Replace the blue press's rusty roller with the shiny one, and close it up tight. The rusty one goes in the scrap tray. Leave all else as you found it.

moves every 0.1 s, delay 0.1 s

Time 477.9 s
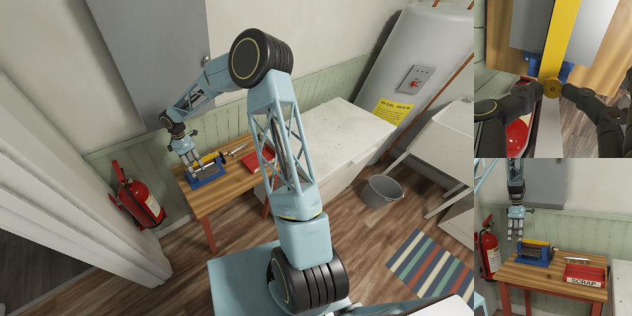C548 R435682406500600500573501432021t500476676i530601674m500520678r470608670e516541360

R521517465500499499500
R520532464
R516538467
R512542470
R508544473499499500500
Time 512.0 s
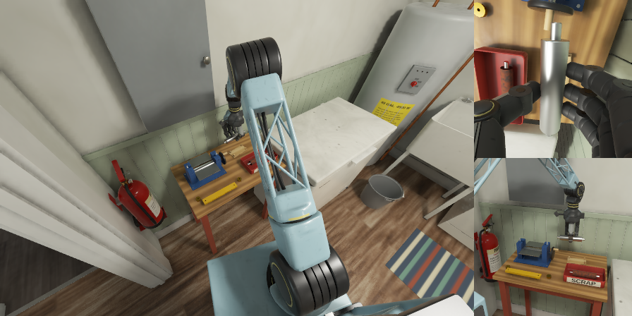C548 R494683454500600501435499576025t500474675i530523678m500522678r470522678e509544361

R474494455499503500500
R469494458499503500500
R464494463499502500500
R460495468499502500500
R455495475499503500500
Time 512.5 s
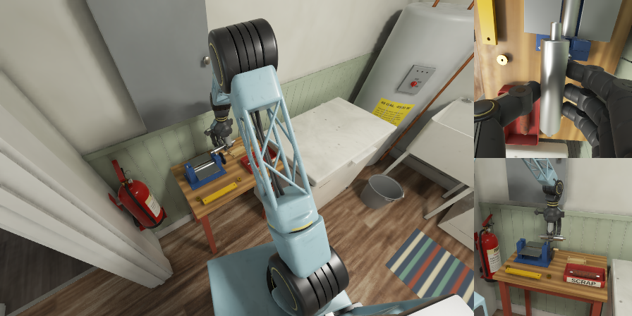C548 R476682432500600500439500579025t500474675i530522678m500522678r470522678e501536348

R453494480500503500500
R457496484500502500500
R463499486499502500500e478505491
R473504491499502500500e481507496
R481509494500501500500e487508501
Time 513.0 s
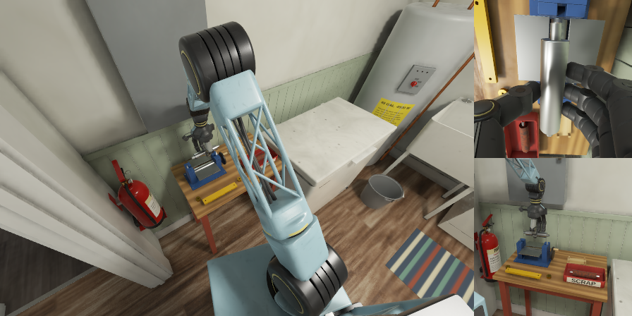C548 R455682424500600500443500582025t500474675i530522678m500522678r470522678e490537343

R490514496
R494516497
R497515499
R499513499
R501506500
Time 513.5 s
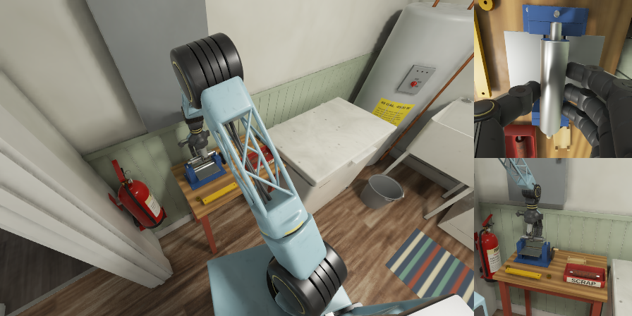C548 R451692422500600500443500582025t500474675i530522678m500522678r470522678e486542345

hold
hold
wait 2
R500500500
R500502500
R500503499500499500500
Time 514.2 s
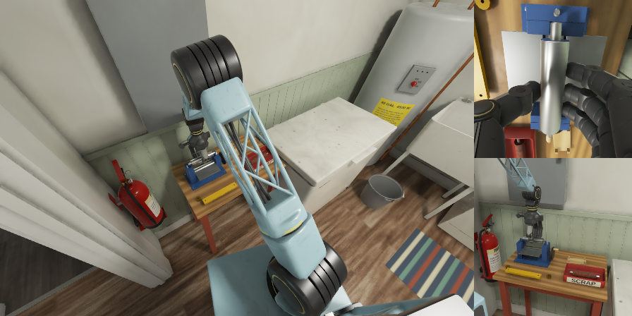C548 R451693423500600500443500582025t500474675i530522678m500522678r470522678e485543346

R500502499
R500502499
R500503500
R501503500
R501502500
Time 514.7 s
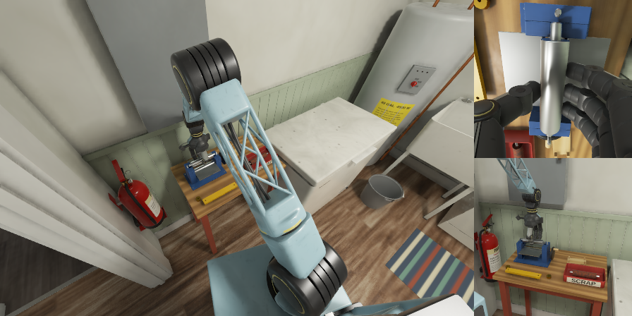C548 R451696422500600500442500582025t500474675i530522678m500522678r470522678e485545348

R500502500
R500502500
R500503500
R500503499
R500503499
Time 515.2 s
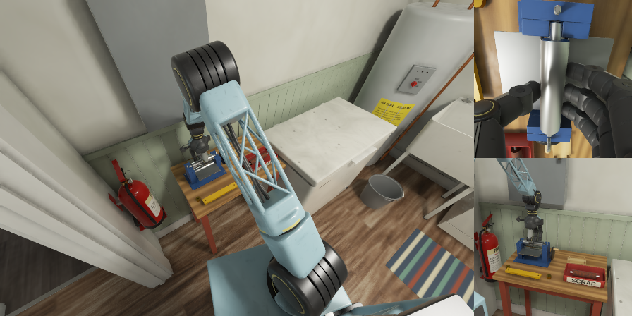C548 R451699423500600500442500582025t500474675i530522678m500522678r470522678e484546349

R500502499
R501502500
R500502500
R500502500
R500502500
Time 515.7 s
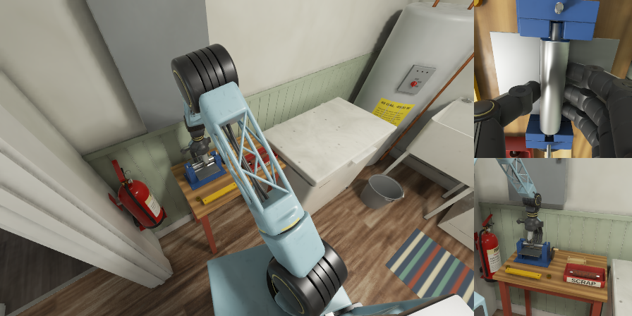C548 R451702423500600500442500582025t500474675i530522678m500522678r470522678e483548350

R500503500
R500503499
R500497500
hold
hold
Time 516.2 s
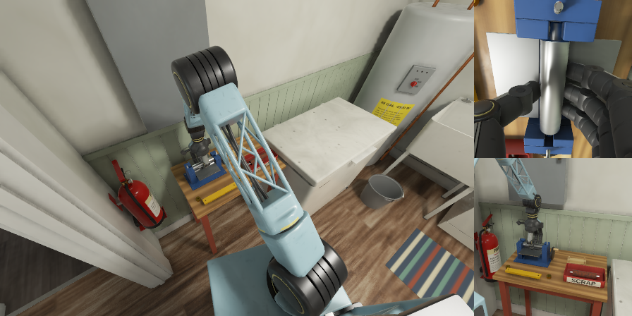C548 R451703423500600500442500582025t500474675i530522678m500522678r470522678e483548351

R501497499
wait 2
Rt500528488i500484494m500483494r500484494
R500500500t500513496i500493498m500492498r500493498
Rt500499500i500500501m500500501r500500501
R500498500i500501500m500501500r500501500
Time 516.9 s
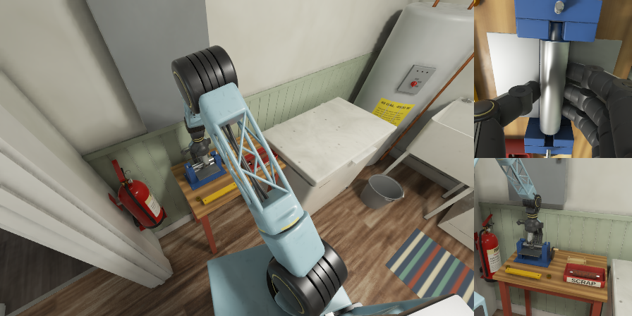C548 R451703423500600500442500582027t500472675i530523678m500523678r470523678e483548351

R501493499
R501486499t500500499i500501499m500501499r500501499
R501474499t500499499i500502499m500502499r500502499
R502466497t500499500i500503500
R508464487t500495500i500506500m500506500r500506500
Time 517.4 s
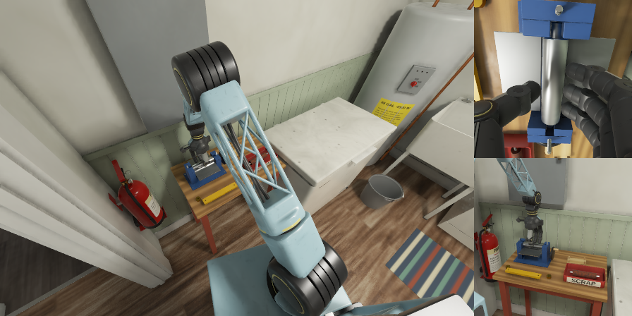C548 R452693422500600500442500582031t500471675i530526677m500525678r470525677e486542346

R516469477t500491501i500508501m500509501r500509501
R523486468t500491501i500508501m500509501r500509501
R526505463t500495500i500506500m500506500
R526519462t500498500r500503500
R525525463
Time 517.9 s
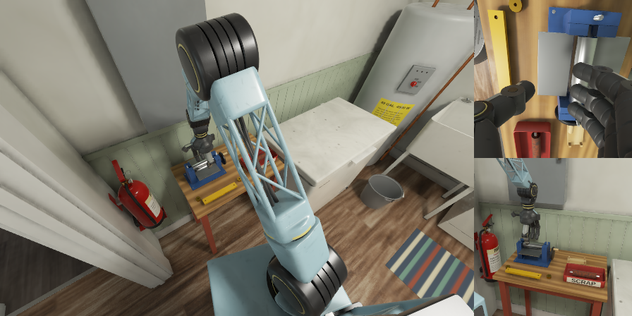C548 R462688407500600501442499582048t500463676i530535678m500535678r470534678e494531336

R524529466
R522533470500501500500
R519535473
R517534477
R513531482
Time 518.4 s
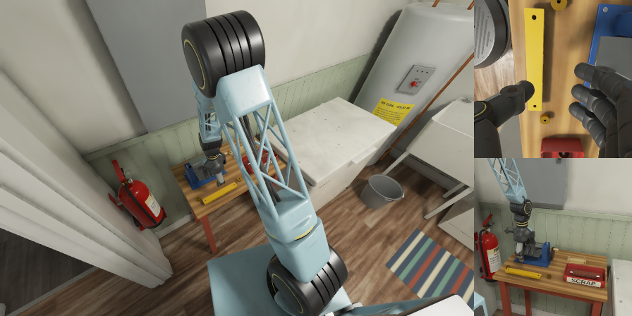C548 R474705390500600501443499582049t500463676i530536678m500535678r470535678e494533341

R509526488
R505520494
R502515497
R501508499
R500502500
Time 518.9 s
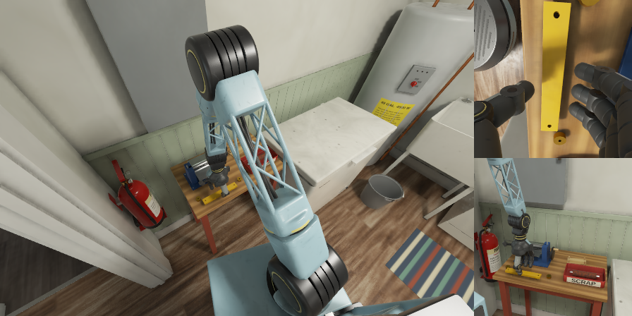C548 R478717385500600500443500582049t500463676i530536678m500535678r470535678e493539347

hold
hold
hold
R501502501500501500500
R501504501
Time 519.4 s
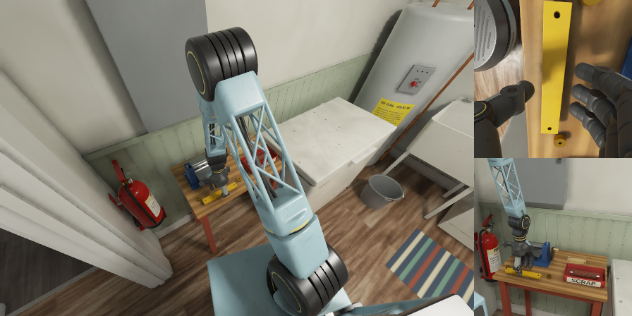C548 R478717386500600501443500582049t500463676i530536678m500535678r470535678e493539347

R501505501
R500505500
R500505500
R500505500
R500504500
